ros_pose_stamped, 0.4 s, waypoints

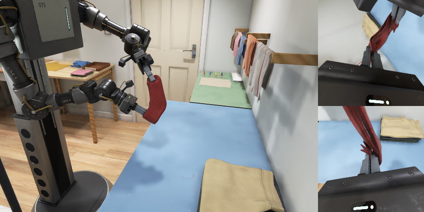R 582 -75 1002, 86 11 -50, 21 -97 15, 4. L 592 -33 1146, 62 -50 -60, -7 73 -68, 6. Base. Camera 839 -821 1410, -24 87 -42, 96 27 0
right_pose: {position: {x: 0.5822, y: -0.0746, z: 1.0017}, orientation: {x: 0.855, y: 0.131, z: 0.501, w: 0.011}}
right_gripper: {position: 0.0037}
left_pose: {position: {x: 0.5920, y: -0.0328, z: 1.1458}, orientation: {x: -0.152, y: 0.882, z: -0.335, w: 0.296}}
left_gripper: {position: 0.0057}
base: {forward: 0.0000, left: 0.0000, turn_left: 0.000}

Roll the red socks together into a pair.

right_pose: {position: {x: 0.5820, y: -0.0745, z: 1.0014}, orientation: {x: 0.860, y: 0.098, z: 0.502, w: -0.004}}
right_gripper: {position: 0.0004}
left_pose: {position: {x: 0.5916, y: -0.0322, z: 1.1427}, orientation: {x: -0.153, y: 0.882, z: -0.335, w: 0.295}}
left_gripper: {position: 0.0043}
base: {forward: -0.0002, left: 0.0000, turn_left: 0.000}
